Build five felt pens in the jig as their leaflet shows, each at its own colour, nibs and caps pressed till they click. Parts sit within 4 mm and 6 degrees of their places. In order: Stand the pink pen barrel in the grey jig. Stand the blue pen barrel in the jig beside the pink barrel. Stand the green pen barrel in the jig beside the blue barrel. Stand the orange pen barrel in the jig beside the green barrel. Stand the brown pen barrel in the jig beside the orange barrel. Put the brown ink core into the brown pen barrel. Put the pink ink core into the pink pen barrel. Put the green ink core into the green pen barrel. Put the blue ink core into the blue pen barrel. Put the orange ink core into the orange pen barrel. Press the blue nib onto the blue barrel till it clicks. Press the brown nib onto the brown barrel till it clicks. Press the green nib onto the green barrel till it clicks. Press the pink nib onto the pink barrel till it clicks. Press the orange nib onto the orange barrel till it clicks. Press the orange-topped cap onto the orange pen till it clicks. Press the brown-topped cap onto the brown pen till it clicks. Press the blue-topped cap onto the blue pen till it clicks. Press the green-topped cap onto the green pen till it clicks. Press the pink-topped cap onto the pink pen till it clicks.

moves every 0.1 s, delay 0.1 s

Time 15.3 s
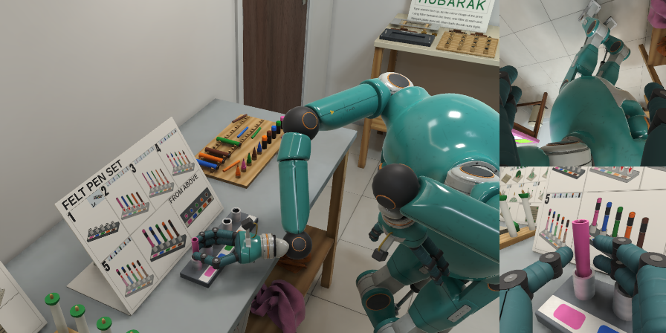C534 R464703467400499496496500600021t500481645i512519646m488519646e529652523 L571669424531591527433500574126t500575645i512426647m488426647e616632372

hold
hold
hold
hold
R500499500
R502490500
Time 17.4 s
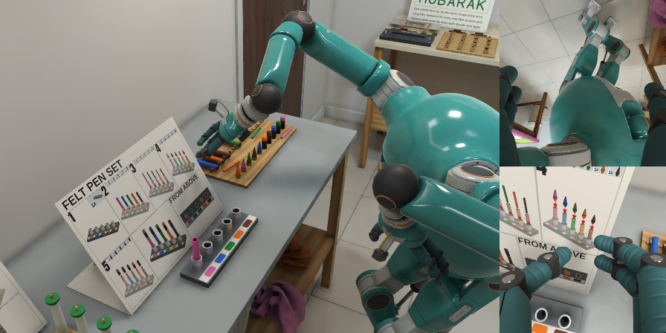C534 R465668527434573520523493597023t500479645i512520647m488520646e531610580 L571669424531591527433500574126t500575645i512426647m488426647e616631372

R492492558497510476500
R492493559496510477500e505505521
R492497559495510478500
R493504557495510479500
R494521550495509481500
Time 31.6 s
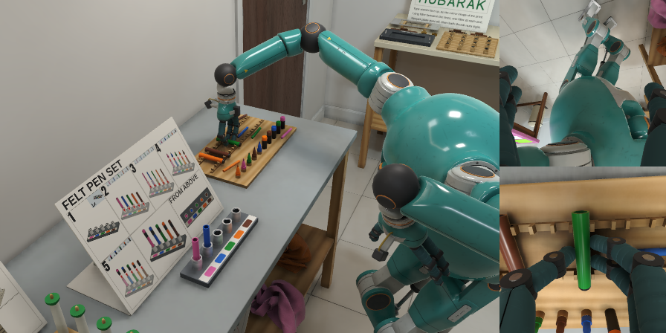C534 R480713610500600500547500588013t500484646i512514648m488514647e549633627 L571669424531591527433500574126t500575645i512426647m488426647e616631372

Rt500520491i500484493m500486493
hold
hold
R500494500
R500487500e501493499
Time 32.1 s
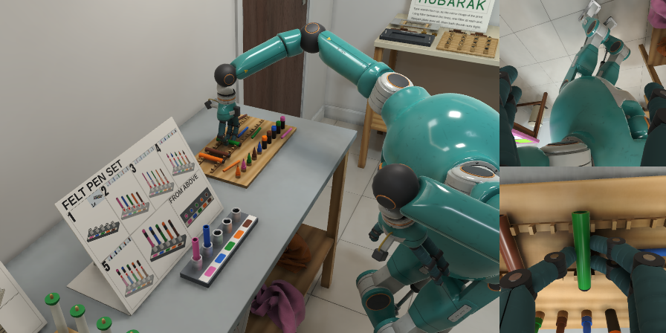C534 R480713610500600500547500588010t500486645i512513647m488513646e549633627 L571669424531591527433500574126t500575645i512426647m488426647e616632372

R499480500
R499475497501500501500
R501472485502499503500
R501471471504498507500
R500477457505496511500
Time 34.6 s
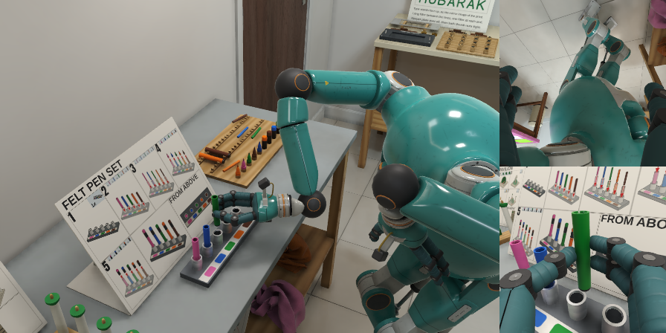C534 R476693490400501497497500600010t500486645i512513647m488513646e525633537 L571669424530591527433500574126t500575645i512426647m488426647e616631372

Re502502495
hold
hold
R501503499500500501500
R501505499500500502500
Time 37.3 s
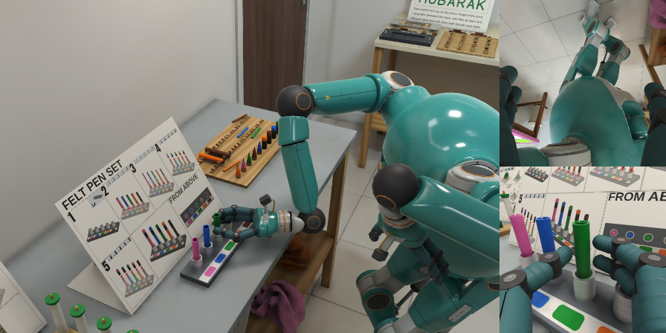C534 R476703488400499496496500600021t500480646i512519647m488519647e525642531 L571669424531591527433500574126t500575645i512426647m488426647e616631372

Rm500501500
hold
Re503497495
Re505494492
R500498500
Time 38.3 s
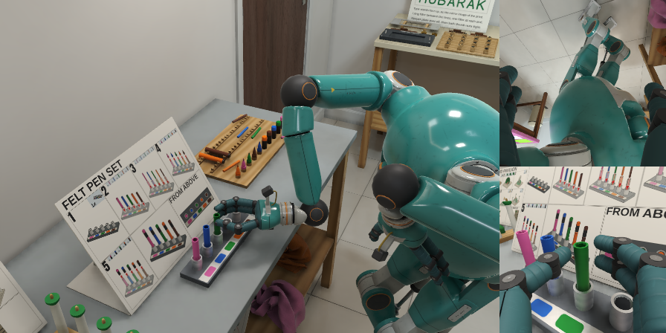C534 R478694489400500497497499600023t500479646i512519647m488520647e528632530 L570669424531591527433500574126t500575645i512426647m488426647e616631372

R500468540502506483500
R496480550502508478500
R493492553501509476500
R492500551501509475500e502486567
R491502548500509475500e501500567
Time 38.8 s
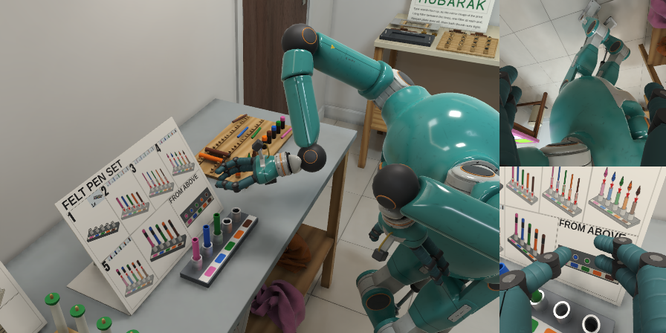C534 R477681511406533508508497600023t500479646i512519647m488520647e530609558 L571669424531591527433500574126t500575645i512426647m488426647e616631372

R490503547499510475500e503506561
R490502546499510475500
R491502544498510476500
R490502544497510476500
R489503545496510476500
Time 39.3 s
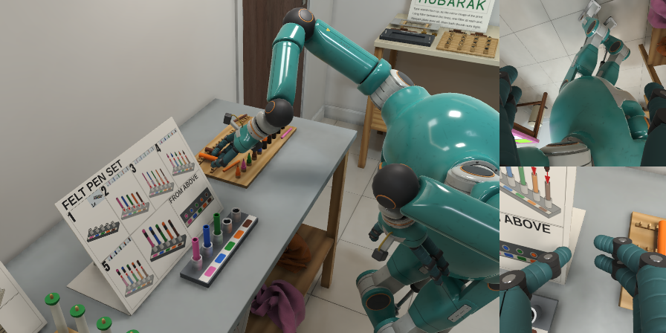C534 R474684537434572521523492597023t500479646i512519647m488520647e533610589 L571669424530591527433500574126t500575645i512426647m488426647e616631372

R489504547495510476500
R489504549495510476500
R489505551495511476500
R489510553494510477500e496516509
R489516552494509480500e493519505
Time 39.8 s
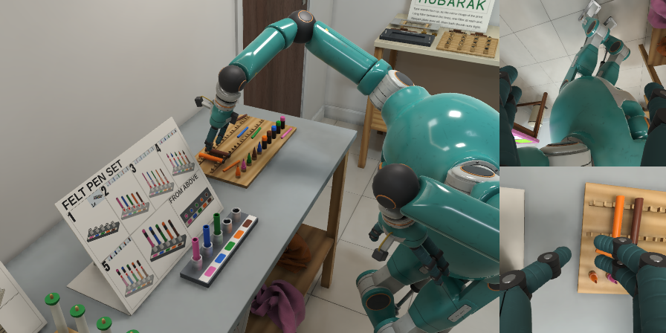C534 R469686564478595521538489592023t500479646i512519647m488520647e535617602 L571669424530591527433500574126t500575645i512426647m488426647e616631372

R491523542495508484500e490522501
R494529529496506488500e489521497
R496528515498503494500e493516498
R499524505
R500513500
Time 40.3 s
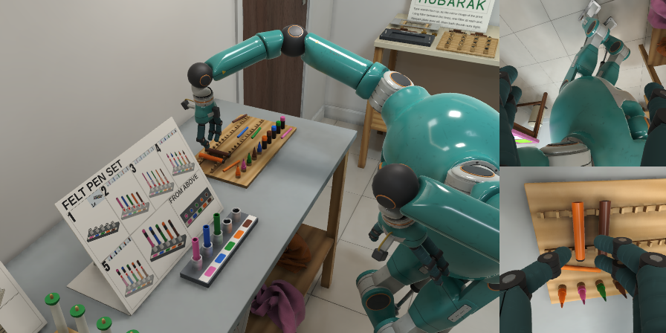C534 R466699583507599512546486588023t500479646i512520647m488520647e531627603 L570669424531591527433500574126t500575645i512426647m488426647e616631372

hold
hold
hold
R500510501500501500500
R499520502
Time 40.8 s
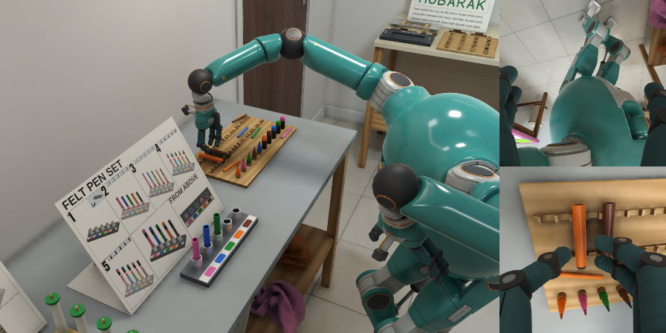C534 R466703583506599513545486588023t500479646i512520647m488520647e530629603 L571669424531591527433500574126t500575645i512426647m488426647e616631372

R499522502500501500500
R499518501t500504500i500495500m500496500
R500512500t500505500i500494500m500495500
R500506500t500505500i500494500m500495500
R500503500t500505500i500494500m500495500
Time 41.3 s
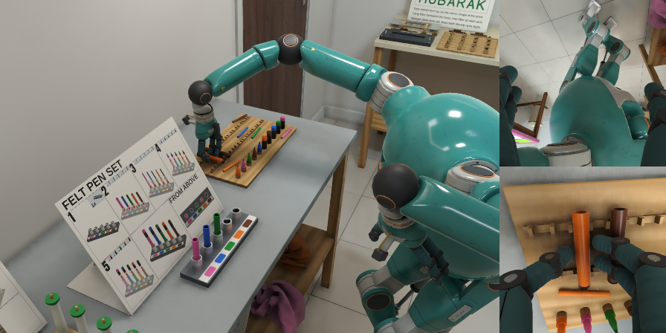C534 R466712584506599512547486587018t500482646i512517647m488518647e529633603 L571669424531591527433500574126t500575645i512426647m488426647e616631372

Rt500505500i500498500m500495500
Rt500501500i500498499m500499500
Rt500507497i500492497m500495498
Rt500514493i500486494m500489495
Rt500519490i500483492m500485493
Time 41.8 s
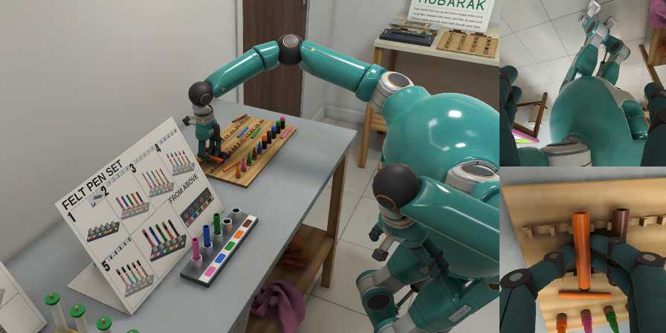C534 R466713584506599513547486587012t500485646i512514647m488515647e529633603 L571669424531591527433500574126t500575645i512426647m488426647e616631372

Ri500484493
Ri500483493
R500500500t500518492
R500494500
R500487500
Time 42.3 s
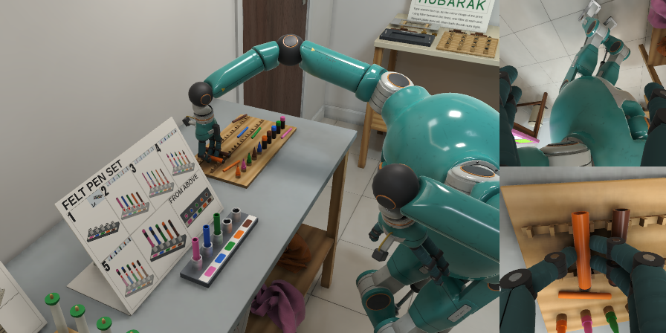C534 R466713584506599513547486587010t500486645i512513647m488514646e529634603 L571669424531591527433500574126t500575645i512426647m488426647e616631372

R500480500
R500474499
R501466496501500502500
R502459491503499506500
R506459477505498512500e513470501
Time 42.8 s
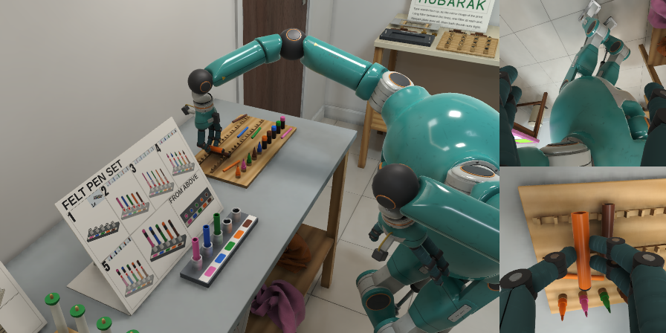C534 R466701583505599513547486587010t500486645i512513647m488513646e531628604 L570669424531591527433500574126t500575645i512426647m488426647e616631372

R510464463507497518500
R512477453509497521500
R512490450509497523500
R512499450509497524500
R512502453509498524500
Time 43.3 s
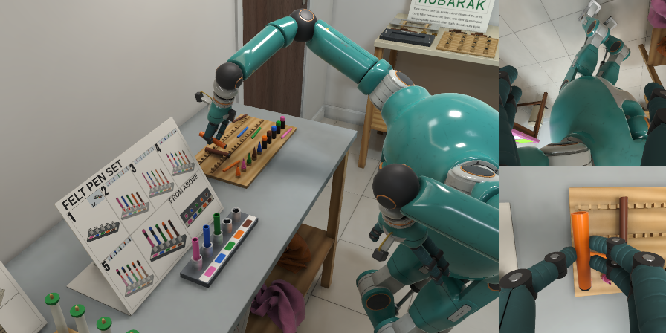C534 R470685564471592527547489588010t500486645i512513647m488513646e536614601 L571669424531591527433500574126t500575645i512426647m488426647e616631372

R511503455509498524500e490488457
R511503455509498524500e489491447
R511503455509498524500e488498439
R510504456509498524500e489505433
R509504455509499525500
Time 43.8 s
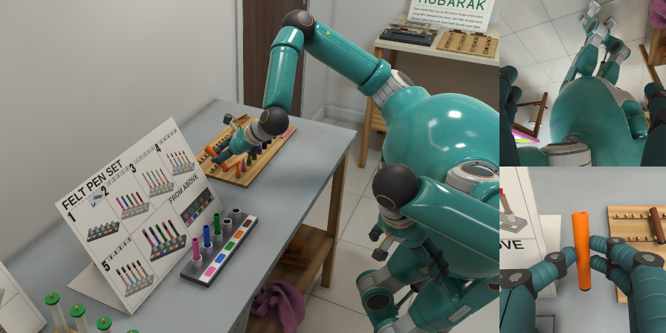C534 R475685538433563539547494588010t500486645i512513647m488513646e530609576 L571669424531591527433500574126t500575645i512426647m488426647e616631372

R510504453509499525500
R510505449509499524500
R510506448509499523500
R510509452508500519500
R509512460506500514500
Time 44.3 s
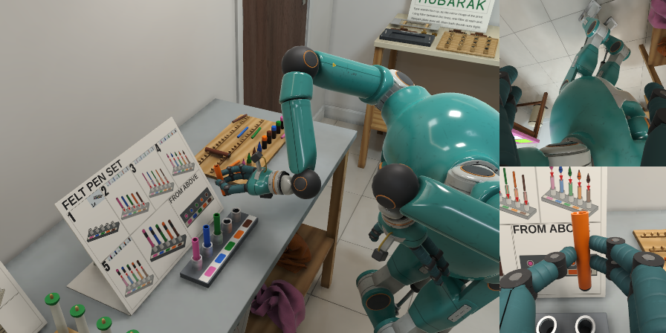C534 R479687511413520546546499589010t500486645i512513647m488513646e529621536 L571669424531591527433501574126t500575645i512426647m488426647e616631372

R506515474503499509500
R503516487501499505500
R501511495
hold
hold
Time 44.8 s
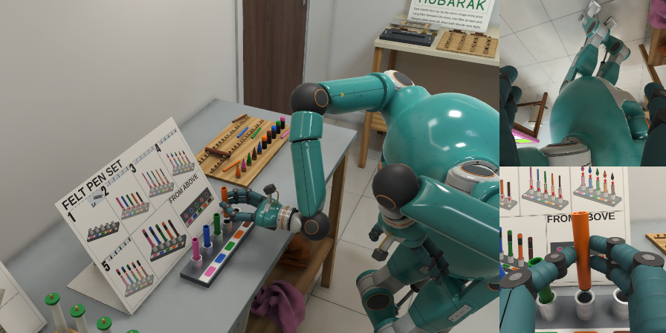C534 R482693498411503546546501589010t500486645i512513647m488513646e533635520 L570669424531591527433500574126t500575645i512426647m488426647e616631372

hold
R501504500501500503500
R502507499502500505500
R501508498502500504500
R500508499
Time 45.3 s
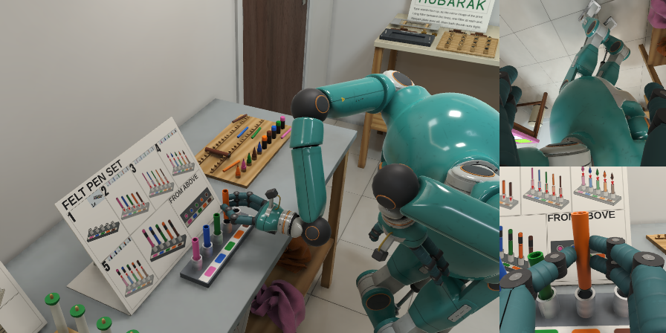C534 R482695498411498546546502589010t500486645i512513647m488513646e533638519 L571669424531591527433500574126t500575645i512426647m488426647e616631372

R501508500
R501507501
R500508500
R500510500
R500512500
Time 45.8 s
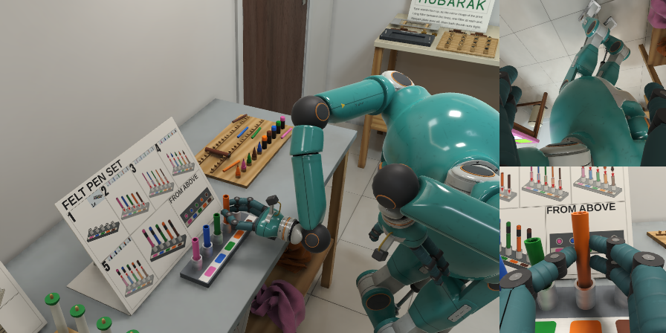C534 R482700498411497546546502589010t500486645i512513647m488513646e534642517 L571669424531591527433500574126t500575645i512426647m488426647e616631372

R500512500
R500507500
hold
hold
Rt500509496i500492497m500493497
Rt500501500i500499500m500499500
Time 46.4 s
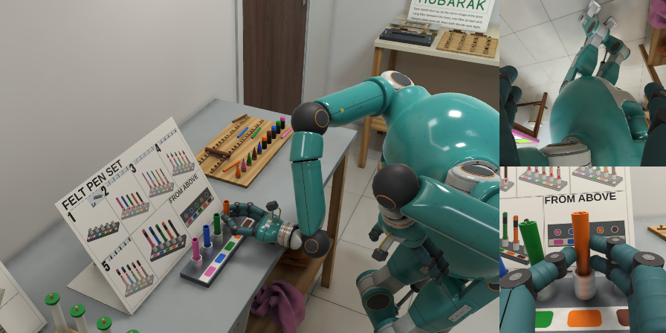C534 R482703498411497546546502589010t500486645i512513647m488513646e534646517 L571669424531591527433500574126t500575645i512426647m488426647e616631372

Rt500498500i500501500m500501500
Rt500497500i500503500m500503500
Rt500497500i500504500m500504500
Rt500496500i500506500m500505500
Ri500504500
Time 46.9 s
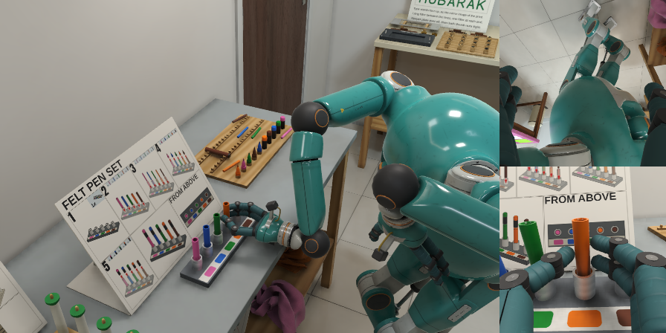C534 R482703498411497546546501589017t500482645i512517647m488517646e534646517 L571669424531591527433500574126t500575645i512426647m488426647e616631372

Rm500502500
hold
Rt500499500
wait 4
R501495499
R502484499
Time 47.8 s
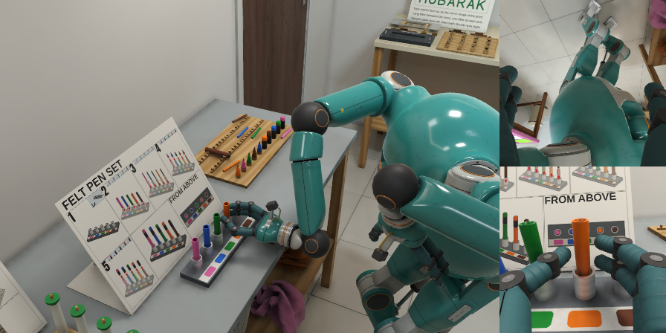C534 R482703498411497546546501589024t500479645i512520647m488520646e534646517 L571669424531591527433500574126t500575645i512426647m488426647e616631372

R504471500499500499500e507467498
R506460501499500497500e511452501
R504457513497500492500e503445519
R500461532493501486500e494441543
R496473546491501481500e487447564
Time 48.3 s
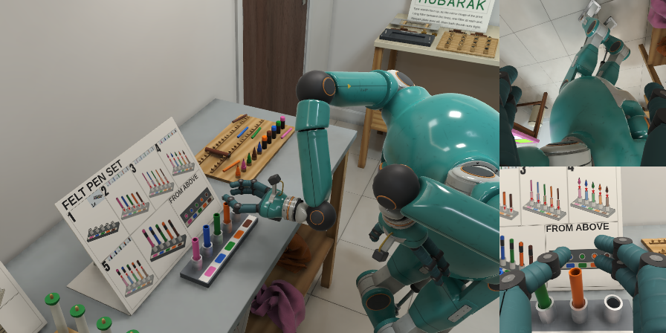C534 R484685502411507546546501589024t500479645i512520647m488520646e536627520 L571669424530591527433500574126t500575645i512426647m488426647e616631372

R494493553490500478500e482466577
R491504554489500477500e486476583
R490509553488500476500e492486585
R490510551488500475500e498496588
R490510550488500475500
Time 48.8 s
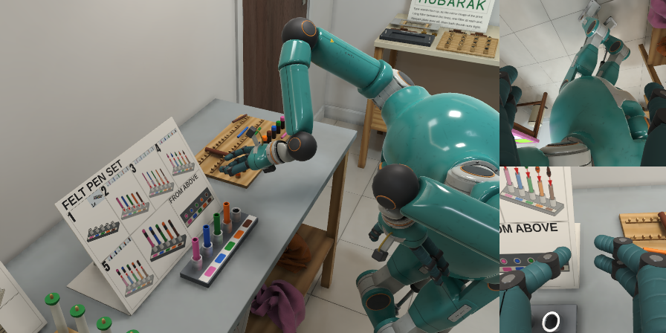C534 R481684530424552539546501589024t500479645i512520647m488520646e530608561 L571669424530591527433500574126t500575645i512426647m488426647e616631372

R489510550487501475500
R489510550487501475500
R489511550488500475500
R488511552488499475500e517516547
R487512554489499475500
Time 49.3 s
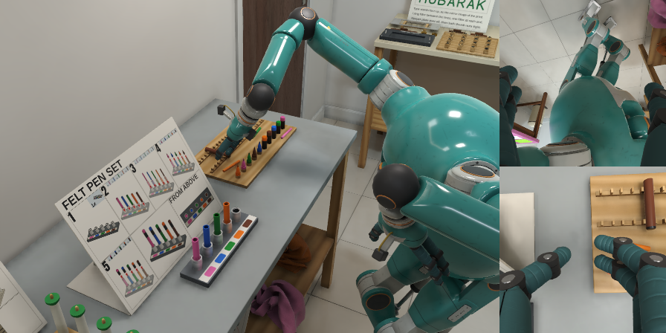C534 R476692558458588521546500589024t500479645i512520647m488520646e537613602 L571669424530591527433500574126t500575645i512426647m488426647e616631372

R487513556489500476500
R487515555490500479500
R489514549492499483500
R492514539494499488500
R494514527497500493500
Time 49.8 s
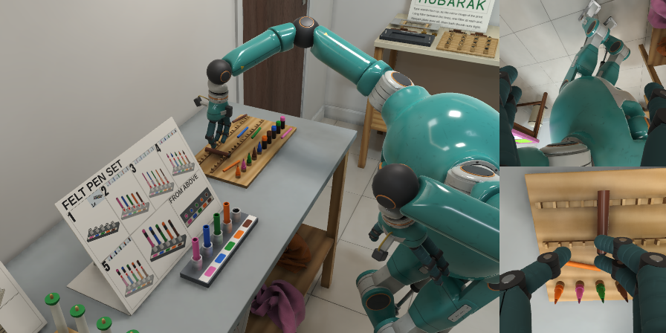C534 R471699586495600502546500589024t500479645i512520647m488520646e541624615 L570669424531591527433500574126t500575645i512426647m488426647e616631372

R497511516499500496500
R499505506
hold
R500500499500500500500
hold
hold
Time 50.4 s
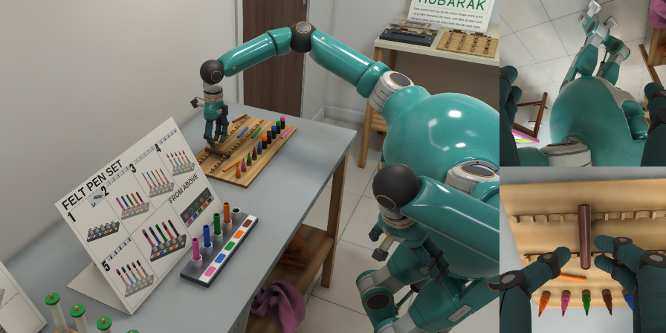C534 R471703592501600500546500589024t500479645i512520647m488520646e539628616 L571669424531591527433500574126t500575645i512426647m488426647e616631372

R500510502500501500500
R501520503500502501500e498502499
R500523502e498504499
R500518500t500504500i500495499m500496500
R500512500t500505500i500494499m500495500
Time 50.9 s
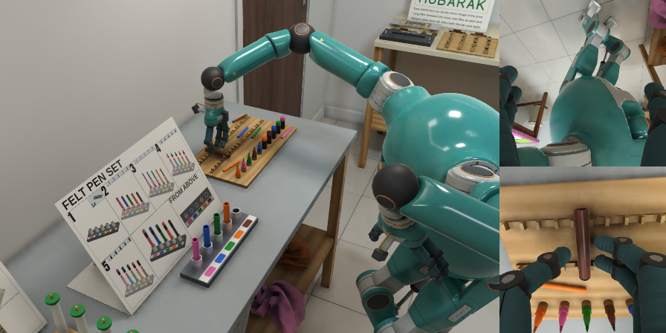C534 R471710593500600500547500588024t500479645i512520647m488520646e538630615 L571669424531591527433500574126t500575645i512426647m488426647e616631372

R500506500t500505500
Rt500505500i500495500m500495500
R500501500t500505500i500501500m500495500
R500501500t500501500i500499500m500499500
Rt500507497i500494498m500494498
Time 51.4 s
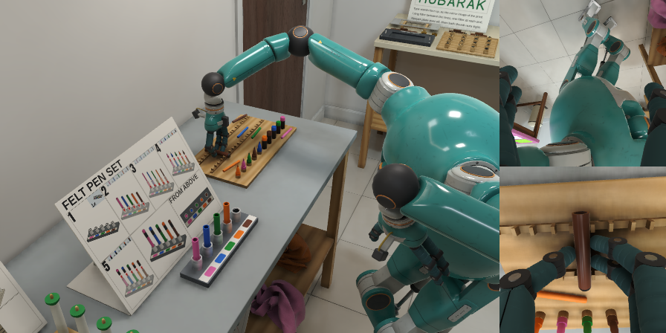C534 R471713593500600500547500588013t500485646i512515647m488515647e538631615 L571669424530591527433500574126t500575645i512426647m488426647e616631372

Rt500514493i500488495m500489495
Rt500518491i500485494m500485493
hold
Rt500517492i500485494m500485494
R500499500
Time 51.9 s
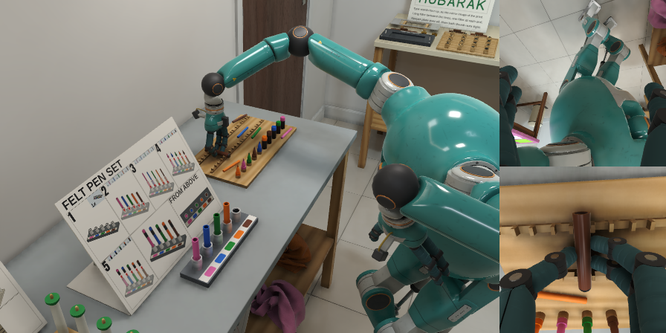C534 R471713593500600500547500588010t500487645i512514646m488514646e538631615 L571669424531591527433500574126t500575645i512426647m488426647e616631372

R500494500
R500487500
R500479499
R501473496501500501500
R504470482504498506500
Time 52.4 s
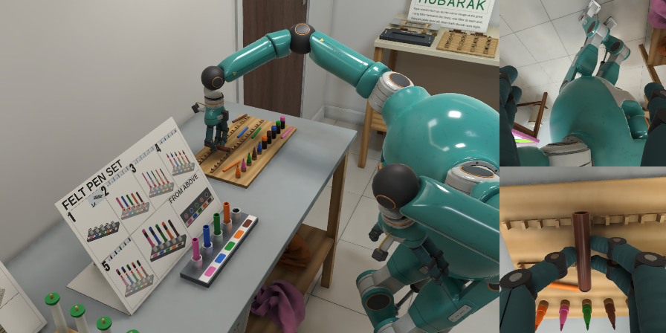C534 R471707592499600500547500588010t500487645i512514646m488514646e539630616 L571669424531591527433500574126t500575645i512426647m488426647e616631372

R508470467507495513500
R512478456509492519500
R514487451510491522500e507480496
R514494451509491524500e501483490
R513498454508491525500e495487485
